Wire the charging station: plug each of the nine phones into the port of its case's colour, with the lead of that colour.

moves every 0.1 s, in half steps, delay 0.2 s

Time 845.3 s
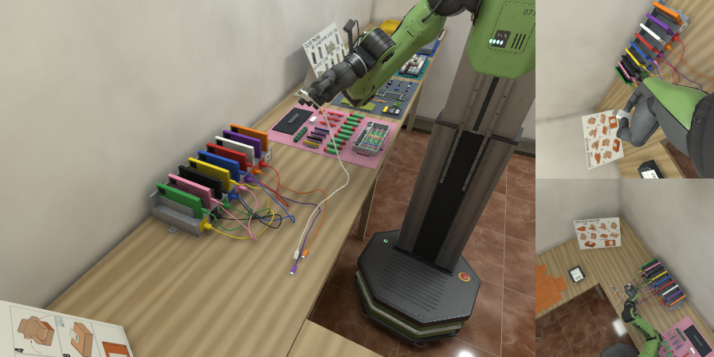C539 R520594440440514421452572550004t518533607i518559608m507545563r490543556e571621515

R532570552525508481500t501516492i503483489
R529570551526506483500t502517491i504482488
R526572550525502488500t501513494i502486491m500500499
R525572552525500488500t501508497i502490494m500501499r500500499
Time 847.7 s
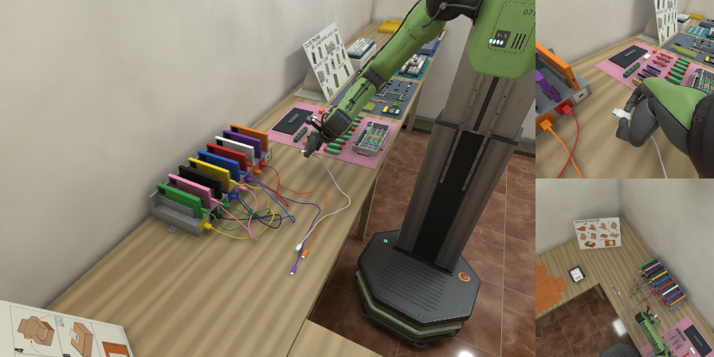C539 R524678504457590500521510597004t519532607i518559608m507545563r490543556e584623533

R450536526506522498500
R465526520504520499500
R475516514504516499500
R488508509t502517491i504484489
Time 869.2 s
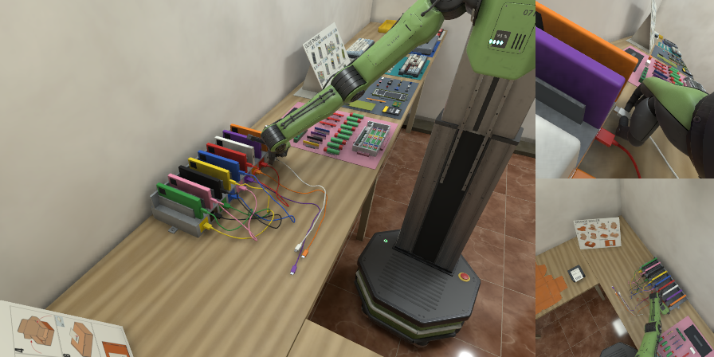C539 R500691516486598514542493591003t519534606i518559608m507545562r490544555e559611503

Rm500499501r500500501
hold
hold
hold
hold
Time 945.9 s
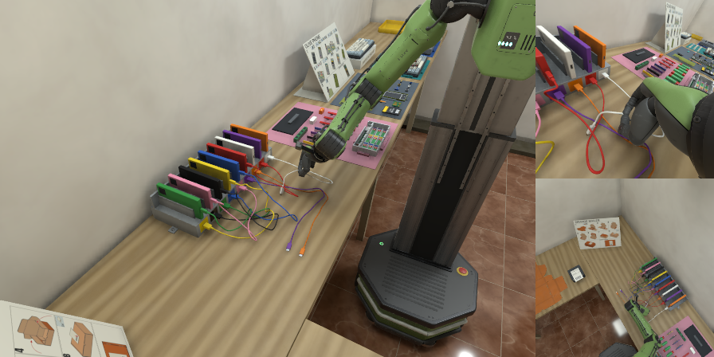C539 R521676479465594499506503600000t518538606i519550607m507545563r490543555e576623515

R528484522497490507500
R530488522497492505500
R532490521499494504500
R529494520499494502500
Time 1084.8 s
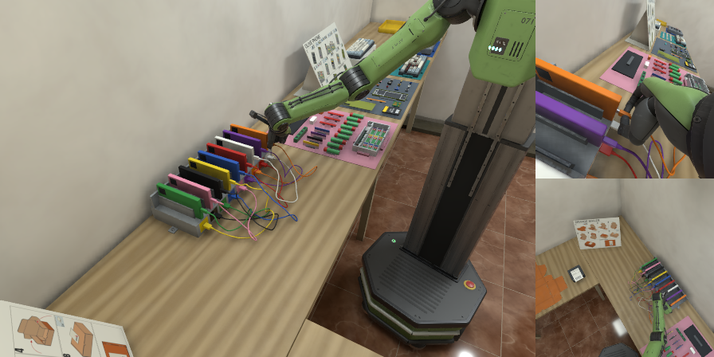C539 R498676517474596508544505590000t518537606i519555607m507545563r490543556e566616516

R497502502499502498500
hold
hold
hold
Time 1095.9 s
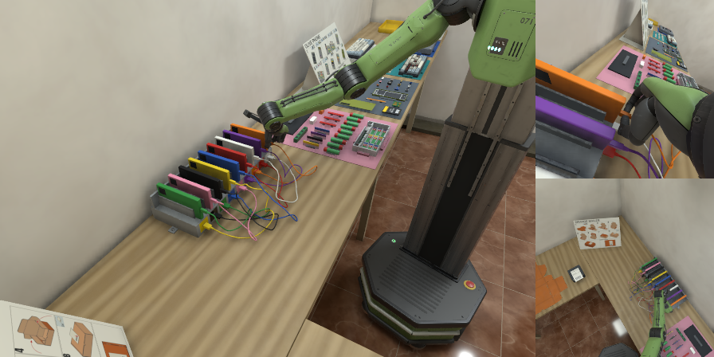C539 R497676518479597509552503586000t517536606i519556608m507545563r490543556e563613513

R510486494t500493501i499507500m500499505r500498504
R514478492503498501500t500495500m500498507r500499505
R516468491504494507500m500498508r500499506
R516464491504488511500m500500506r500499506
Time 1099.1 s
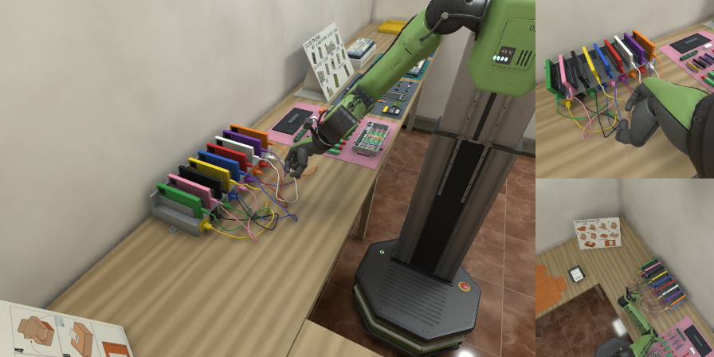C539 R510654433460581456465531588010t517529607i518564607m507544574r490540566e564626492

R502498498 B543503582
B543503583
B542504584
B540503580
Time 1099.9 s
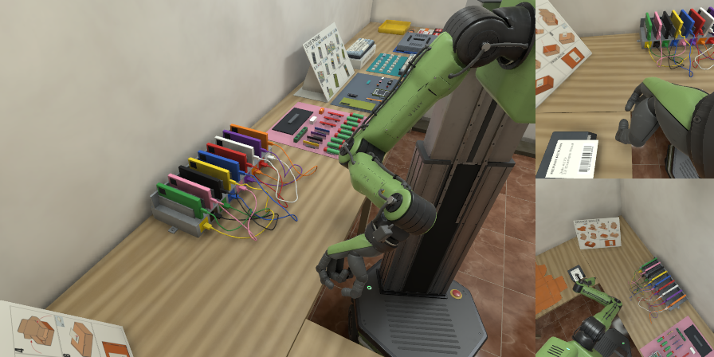C539 R536654334486581443427530561010t517529607i518564607m507544574r490540566e555626417

R499500502 B524502545
B519501536
B514501527
B508501517
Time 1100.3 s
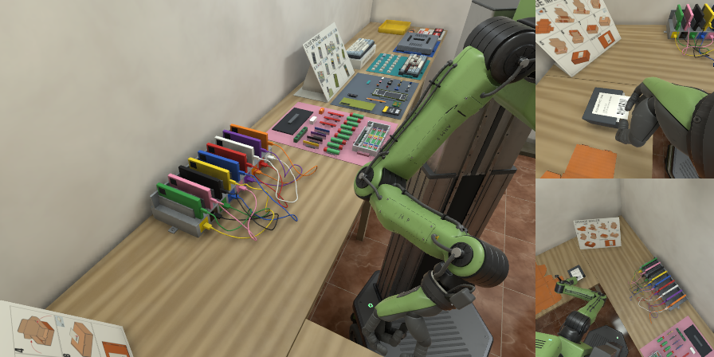C539 R551654311493581442420530551010t517529607i518564607m507544574r490540566e560626394

R498498504500502500500 B504501508
B503501497
B507501487
B512501475
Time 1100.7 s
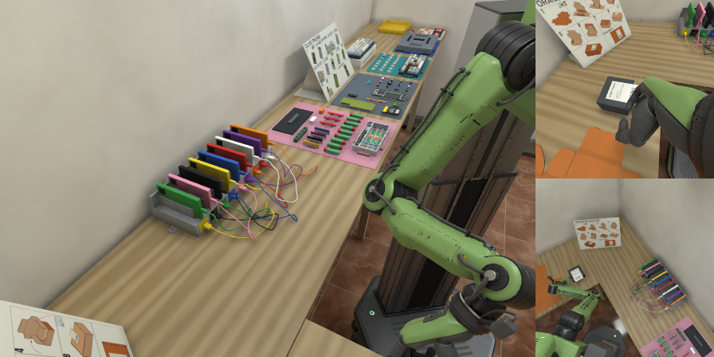C539 R556654305495581441418530549010t517529607i518564607m507544574r490540566e561626389

R501502498 B517500463
B521500451
B526499442
R499500502 B530499433
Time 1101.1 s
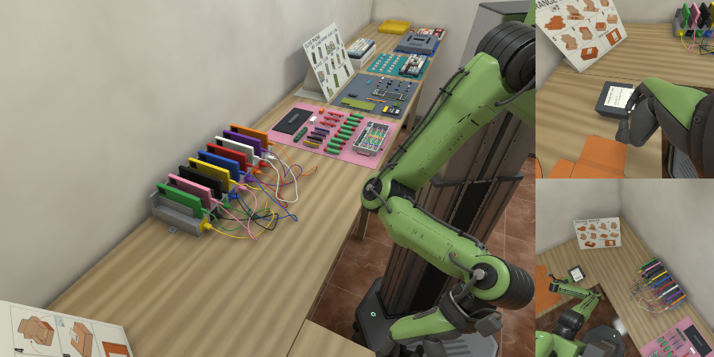C539 R548654307490581442422530555010t517529607i518564607m507544574r490540566e559626391

B533498424
B535498418
R498502500 B537497413
B539497411
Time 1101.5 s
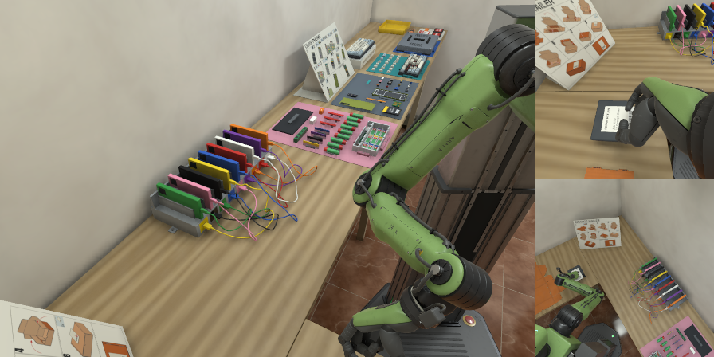C539 R526654315479581445435530570010t517529607i518564607m507544574r490540566e554626395

R498500502 B540496409
B541496409
B540496410
B539496414
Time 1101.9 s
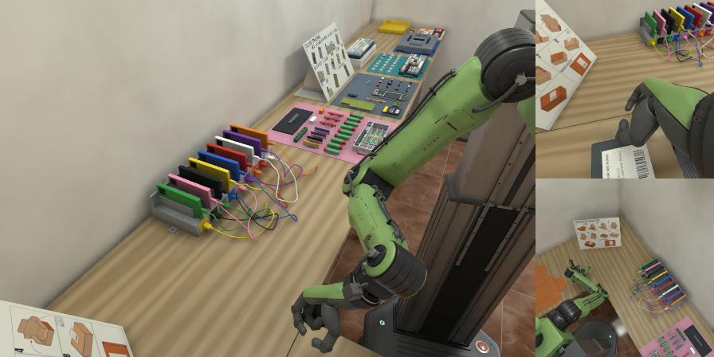C539 R503654332466581452454530583010t517529607i518564607m507544574r490540566e550626402

B538496417
B536496424
B533497431
B529497439
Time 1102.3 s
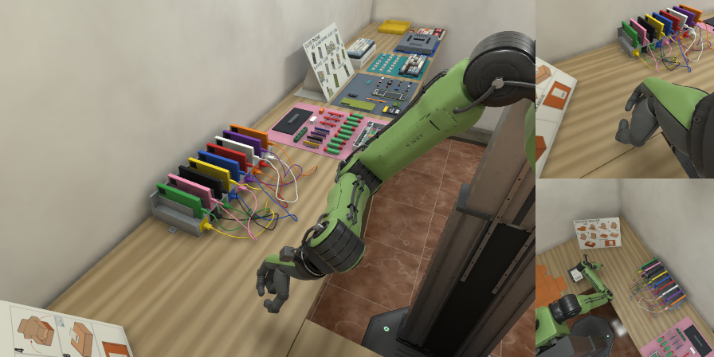C539 R487654350457581460472530591010t517529607i518564607m507544574r490540566e547626410

R502498499 B525497448
B521498457
B517498467
B512498477
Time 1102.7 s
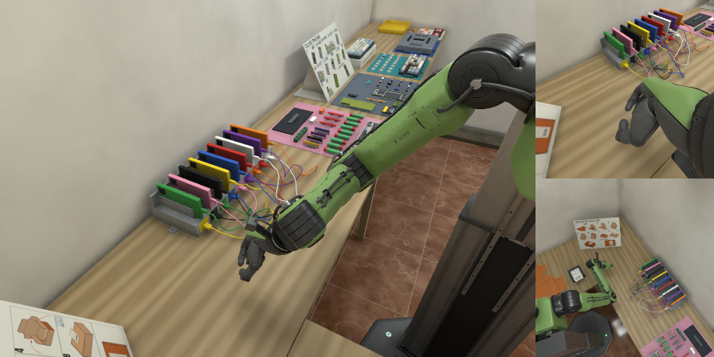C539 R477654367451581468488530595010t517529607i518564607m507544574r490540566e547626415

R500500500 B507498486
R500498500
R502498499
hold
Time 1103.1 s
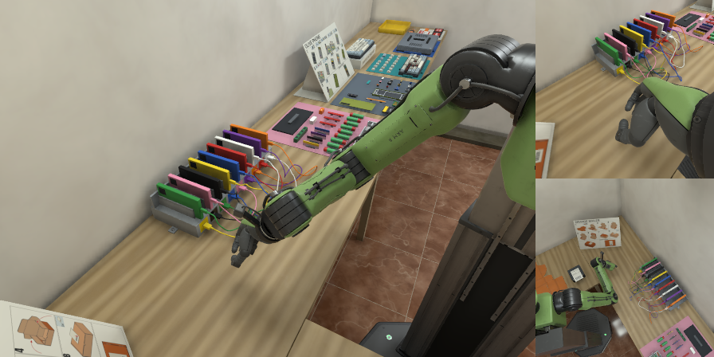C539 R474654372449581471494530595010t517529607i518564607m507544574r490540566e546626416

hold
hold
B500500500
hold
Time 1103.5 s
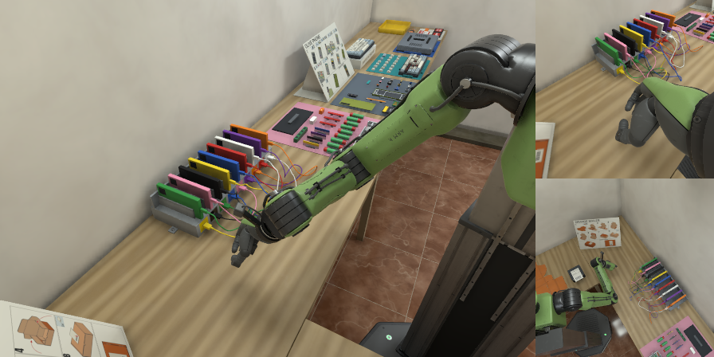C539 R474654372449581471494530595010t517529607i518564607m507544574r490540566e546626416

hold
hold
hold
R500500526506504501500t500499500i499502500
R502500556514508503500
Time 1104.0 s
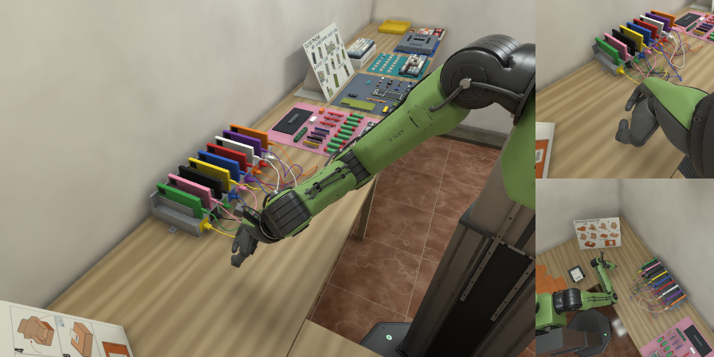C539 R474654372449581471494530595010t517529607i518564607m507544574r490540566e546626416

R502498582519512504500
R500498593522516505500
R498498598523518507500
R495498600525518506500
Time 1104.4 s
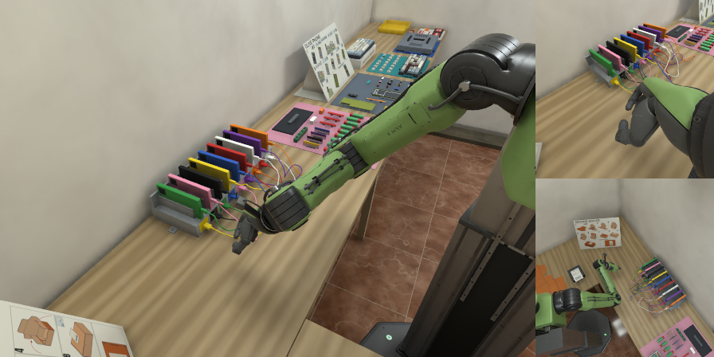C539 R474654387445582485501519598012t517528606i517566608m507544574r490540566e546621425

R492498600527520504500
R489498599524522504500
R488498600524524504500
R487498598522526505500
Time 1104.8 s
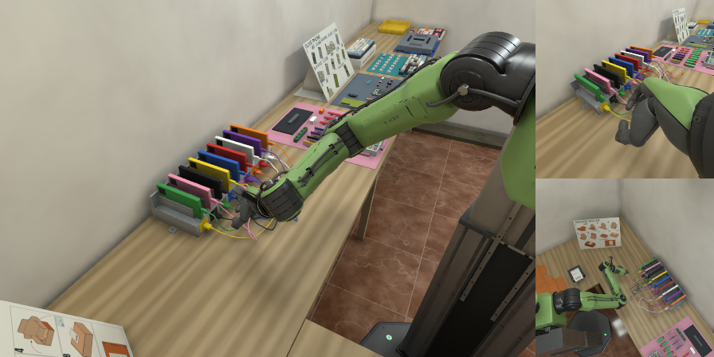C539 R473653409441581507514502599012t517528607i517566608m507544574r490540566e544613435

R487498591520526506500
R488498581518526505500
R489496564512524504500
R491496549509518504500
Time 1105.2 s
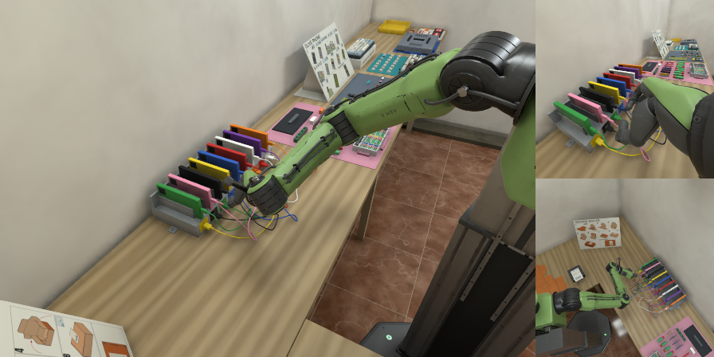C539 R469653430442575531534488593012t517528607i517566608m507544574r490540566e542608438

R496498527505510504500
R499498510501504502500
hold
hold
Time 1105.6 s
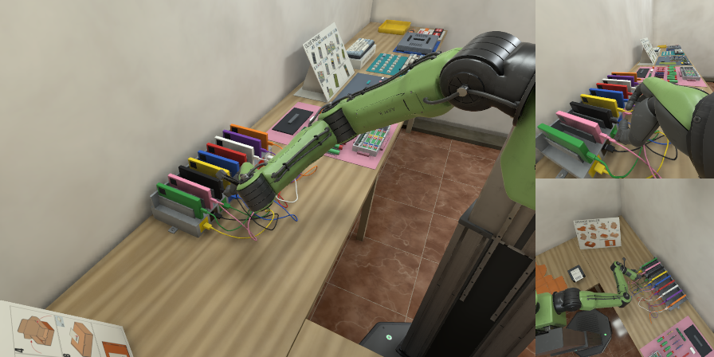C539 R468653435443573537541486590012t517528607i517566608m507544574r490540566e541607438

hold
R502506499
R502518499e500518500
R500534500e500534500
R500548500e500546500
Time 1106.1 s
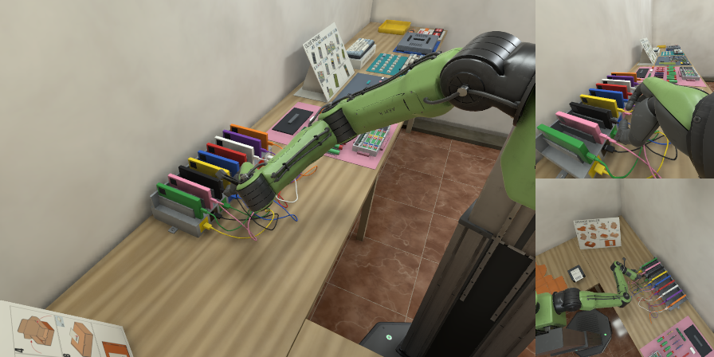C539 R469653435443574537541486590012t517528607i517566608m507544574r490540566e541608438

R499552498e502548499
R499548498e500548500
R499534498e498542501
R502516499e497524502
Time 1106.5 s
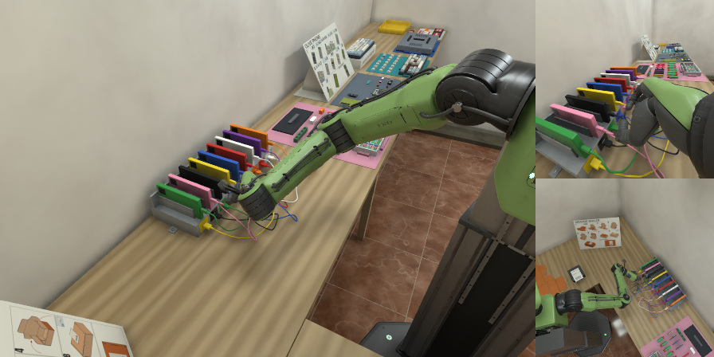C539 R469663435443574537541486590012t517528607i517566608m507544574r490540566e541618438

R502504499
hold
hold
hold
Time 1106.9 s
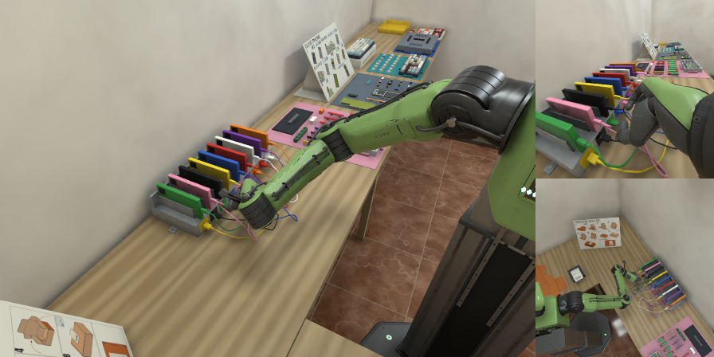C539 R469666435443573537541486590012t517528607i517566608m507544574r490540566e541621438

R497512502497508499500
R493526504494514499500
R489540502490516499500
R488548503490514499500
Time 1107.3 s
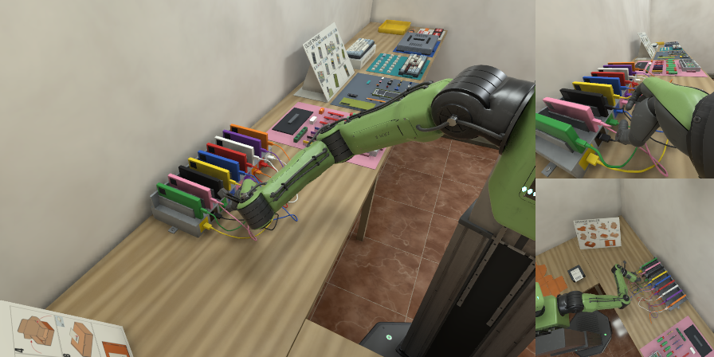C539 R468669436445574538545487588012t517528607i517566608m507544574r490540566e540622436

R484552505490508499500
R478550509490502499500
R473544510490498499500
R473538510492498498500
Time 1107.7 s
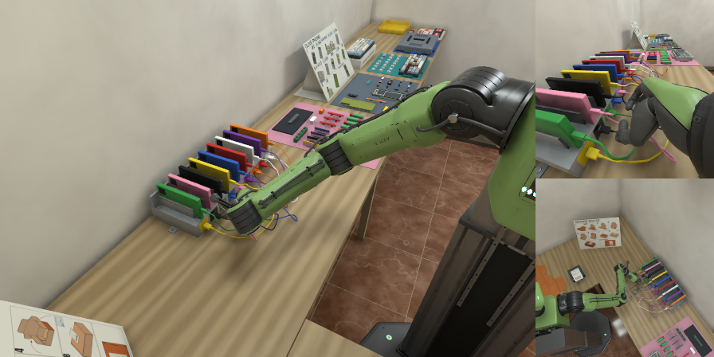C539 R464681437449578535550494586012t517528607i517566608m507544574r490540566e539627430

R478530509494500499500
R484520508494500499500
R490510504
hold
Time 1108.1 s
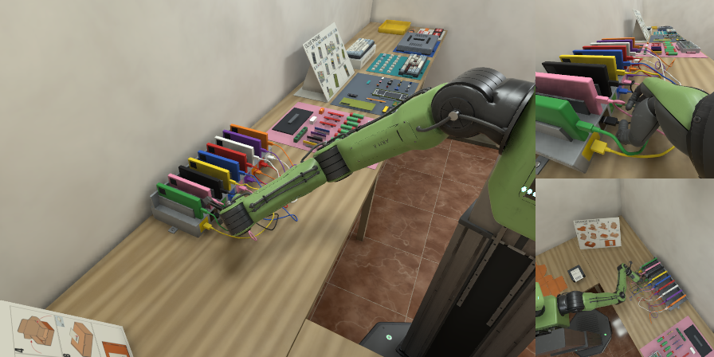C539 R460686439449580532550497586012t517528607i517566608m507544574r490540566e537628426

hold
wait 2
R492506503498500501500
R483512503496500500500
R482516505494500499500
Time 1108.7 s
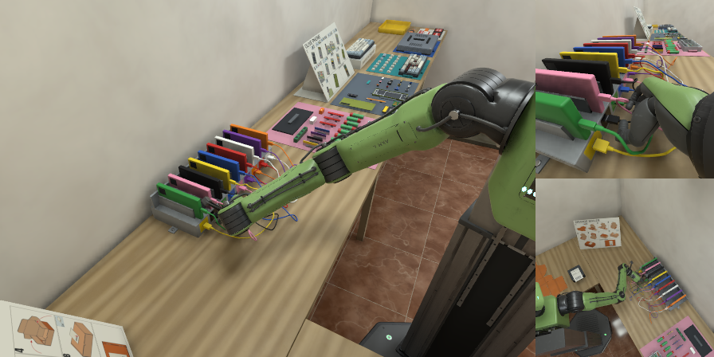C539 R459687439449580531550498587012t517528607i517566608m507544574r490540566e536628425

R482516505494500499500
R484516505
R489512505497498499500
R493508504
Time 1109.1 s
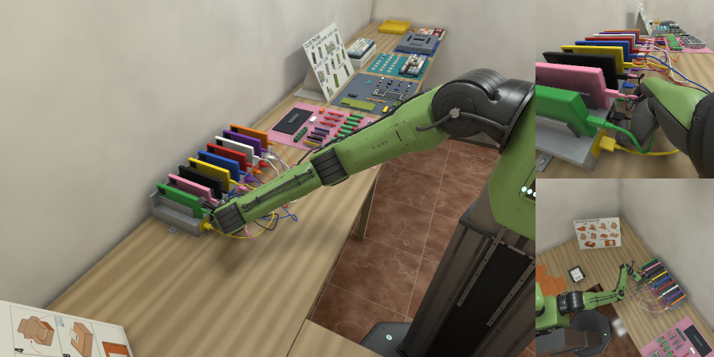C539 R456690440450582528550501587012t517528607i517566608m507544574r490540566e534628422

R493506504t501499500
Rm499500500
R496506505500502500500
Rt502498501
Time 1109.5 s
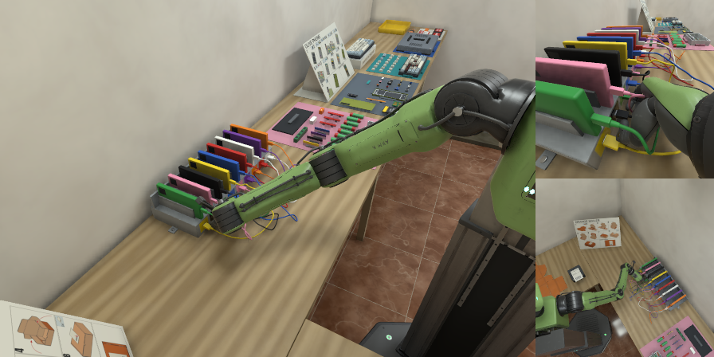C539 R455690440449582526549502587011t516529606i517566608m507544574r490540566e533628421

Rt503497501m500500501
Rt502502501i500496500
R500502507502502503500t502503501i501495500
R503500505503502508500
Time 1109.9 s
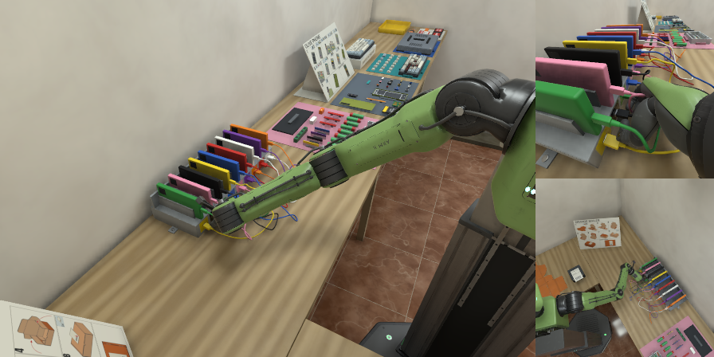C539 R454691440448582526549503587010t516530605i517566608m506544574r490540566e533628421

R504502510503502508500t501502501i500501500
R501502509502502506500i500501500
Rt501503500
R498502508t501504500
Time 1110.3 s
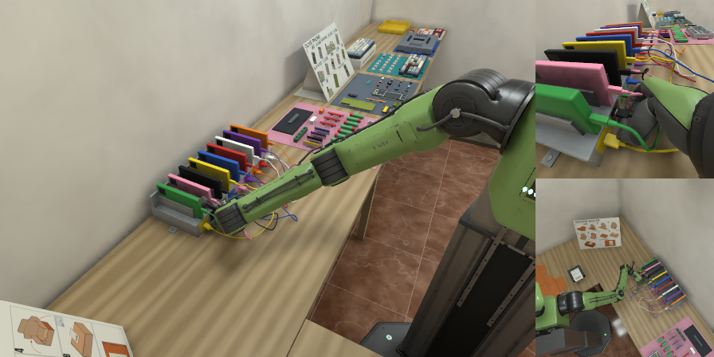C539 R454691440444578526548506587008t516531607i518565608m506544575r490540566e535628423

hold
hold
Rt500498500i500497499m500500499
Rt500500498i500495498m500500497r500500498
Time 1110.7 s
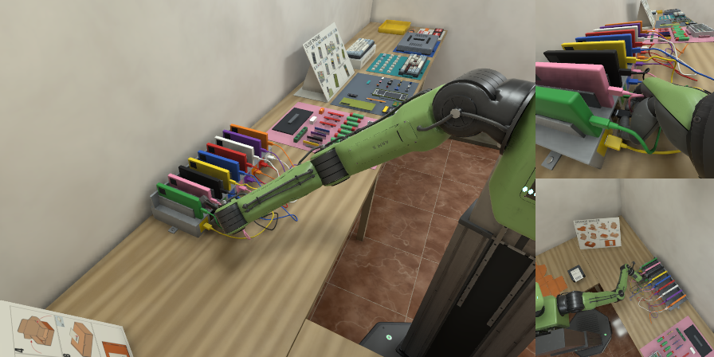C539 R454691441444578526549507587004t517535606i518565608m506544575r490540566e535628423

Rt501503497i501493497r500500497
Rt501504498m500500497r500500497
Rm500500497r500500497
R500500500500500500500t500502500i500498499m500500497r500500497
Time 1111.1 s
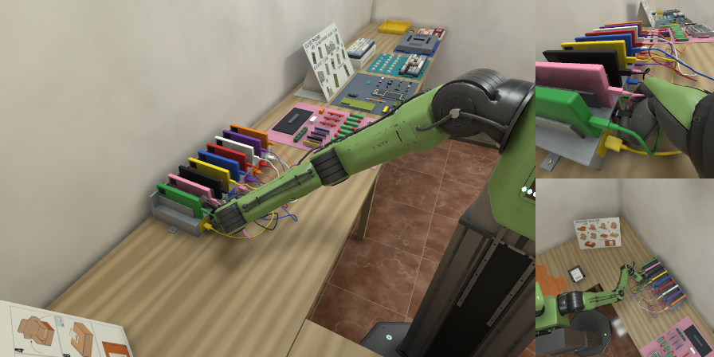C539 R454691441444578526549506587003t518534605i518562607m506544571r490540563e535628423

Rt500501500m500500497r500500497
Rm500500497r500501498
hold
hold
hold
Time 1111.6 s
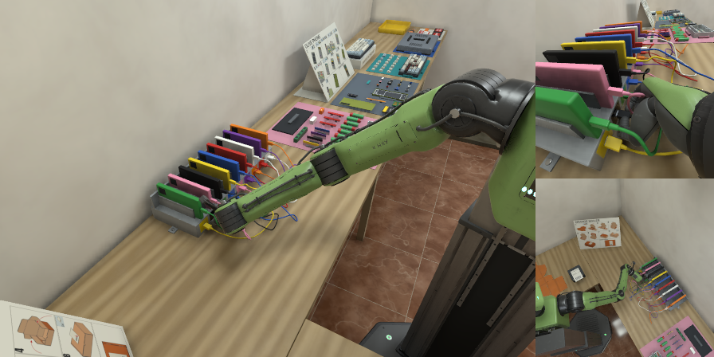C539 R454691441444578526549506587004t517534606i518562607m506544566r490541559e535628423

R500502500t500503499i500497499
R498504501m500501500r500501499
Rm500501499r500501498
Rt501504499i501496499m500501498
Rt501505498i501495498r500501498
Ri501494498m500500498
Rt501507497i501493497
Rr500500499
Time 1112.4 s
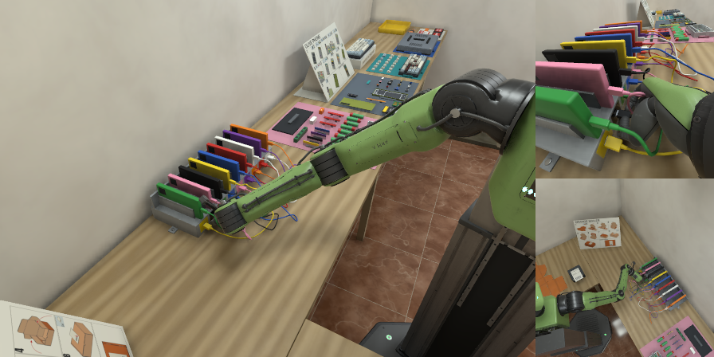C539 R454691441444579526549506587004t518534605i518562607m506545564r490543557e535628423

Rt501511495i502490495
R500502500t502518490i503483490m500500501r500499500
R500500500t503522487i504479487
Rt503522486m501500500
Rt503522486i502478486r500501500
R497500502
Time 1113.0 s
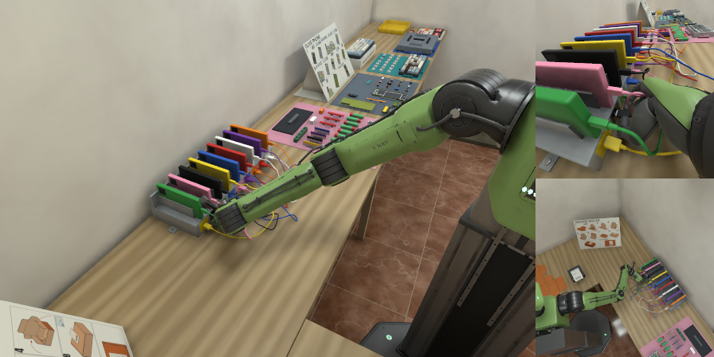C539 R454691441444579526549506587003t517535606i520562608m506545564r490542556e535628423

R493502504499502498500m500500499
R490502504
R487502506499502498500
R485502507499502498500
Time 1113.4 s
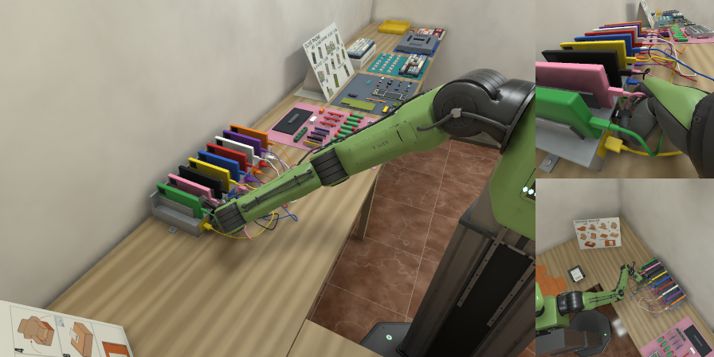C539 R454691441445579527550506586003t517535606i519562608m507545563r490543556e534628422

R484502508499502498500
R482502509499502498500
R482502509
hold
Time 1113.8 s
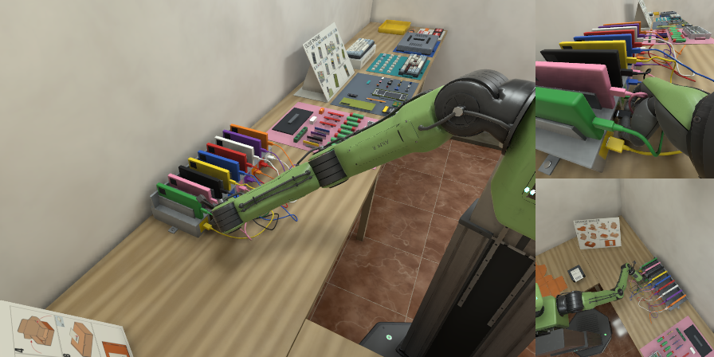C539 R453691442447580527552506585003t515536605i519562608m507545563r490543556e532628420

hold
hold
R484502508500500500500
R482502509499500498500
hold
